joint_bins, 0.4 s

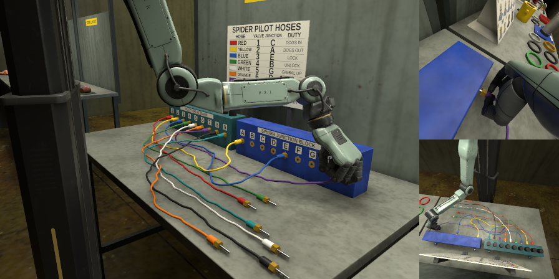R joints 11 11 83 -17 -74 61, 604 -130 53, 5 25 -97, 39 -89 -21, 3, tips 22 39 129, 24 70 130, 8 54 76, -14 52 68. Torso joints 813. Base. Camera 70 -822 415, 24 93 -29, 97 -25 0

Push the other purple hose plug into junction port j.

131 121 138 130 126 126 12 128 124 129 128 132 130 128 128 128 128 128 128 128 128 128 128
